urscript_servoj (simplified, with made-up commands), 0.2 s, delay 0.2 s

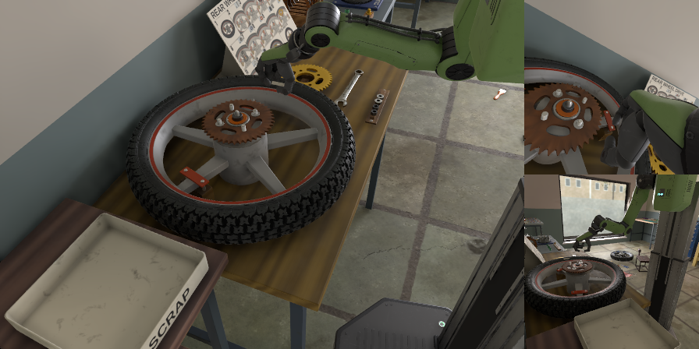R joints -4 23 114 -75 42, 466 -308 202, 9 2 -100, 84 -53 6, 12, tips 17 28 106, 17 66 108, 6 43 74, -10 40 66. Torso joints 896. Base. Camera 272 550 777, 19 -69 -70, -97 -22 -6
servoj([-0.0711, 0.4053, 1.9962, -1.3155, 0.7396])
rq_move(223)
set_thumb([0.017, 0.028, 0.106])
set_index([0.017, 0.066, 0.108])
set_middle([0.006, 0.043, 0.074])
set_ring([-0.010, 0.040, 0.066])
set_torso([0.896])
set_base([0.000, 0.000, 0.0000])

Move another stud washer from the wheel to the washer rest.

servoj([0.0428, 0.2888, 1.8503, -1.2983, 0.5138])
set_thumb([0.017, 0.027, 0.106])
set_middle([0.005, 0.044, 0.074])
set_base([0.000, 0.000, 0.0001])
